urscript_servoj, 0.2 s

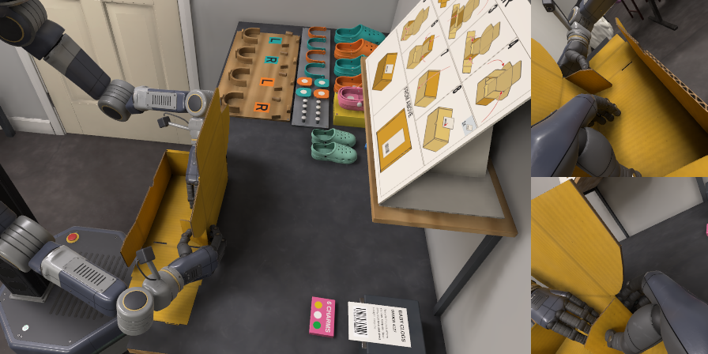R joints 10 31 14 56 70 -84 -14, 568 -121 839, -19 94 -29, 98 20 1, 36, tips 14 20 124, 21 72 126, 4 70 126, -12 69 122, -28 73 109. L joints 7 40 -26 68 51 -87 -68, 528 27 796, 6 -1 -100, -2 100 -1, 86, tips 15 4 124, 21 -97 125, 4 -97 125, -13 -98 121, -28 -98 106. Torso joints 531. Base. Camera 760 -646 1618, -6 68 -73, 99 12 2
servoj([0.1727, 0.5414, 0.2446, 0.9752, 1.2232, -1.4634, -0.2359]) # right
rq_move(160) # right
set_thumb([0.014, 0.020, 0.124]) # right
set_index([0.021, 0.072, 0.126]) # right
set_middle([0.004, 0.070, 0.126]) # right
set_ring([-0.012, 0.069, 0.122]) # right
set_little([-0.028, 0.073, 0.109]) # right
servoj([0.1142, 0.6999, -0.4605, 1.1826, 0.8908, -1.5180, -1.1882]) # left
rq_move(27) # left
set_thumb([0.015, 0.004, 0.124]) # left
set_index([0.021, -0.097, 0.125]) # left
set_middle([0.004, -0.097, 0.125]) # left
set_ring([-0.013, -0.098, 0.121]) # left
set_little([-0.028, -0.098, 0.106]) # left
set_torso([0.531])
set_base([0.000, 0.000, 0.0000])

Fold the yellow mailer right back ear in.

servoj([0.1412, 0.5065, 0.2564, 1.0158, 1.2392, -1.4114, -0.1992]) # right
rq_move(173) # right
set_thumb([0.016, 0.024, 0.124]) # right
set_index([0.021, 0.068, 0.125]) # right
set_middle([0.004, 0.068, 0.125]) # right
set_ring([-0.012, 0.065, 0.122]) # right
set_little([-0.028, 0.067, 0.109]) # right
servoj([0.1050, 0.7005, -0.4724, 1.1570, 0.8662, -1.5062, -1.1807]) # left
rq_move(24) # left
set_thumb([0.014, 0.002, 0.124]) # left
set_index([0.021, -0.098, 0.126]) # left
set_middle([0.001, -0.103, 0.127]) # left
set_little([-0.028, -0.097, 0.106]) # left
set_base([0.000, 0.000, 0.0001])
